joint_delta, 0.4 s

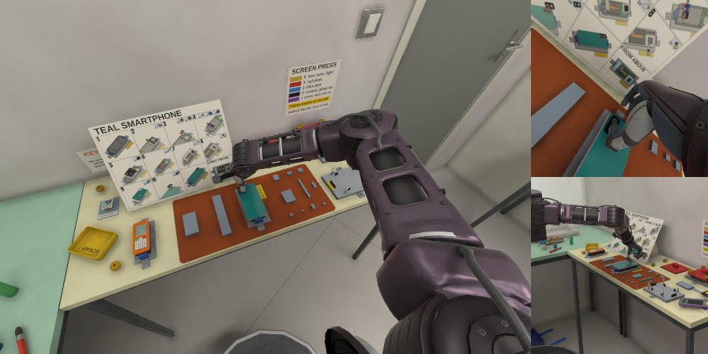R joints 84 31 -112 88 53 -53 74, 569 -103 34, -12 -1 -99, 99 2 -12, 23, tips 13 14 90, 13 64 92, 5 36 62, -8 34 56, -18 33 50. Torso joints 613. Base. Head -20 49. Camera 125 -29 581, 62 -23 -75, -34 -94 0

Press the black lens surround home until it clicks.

R480484501455519522473501t500500500i500499500m500500500r500500500l500500500 B500500500
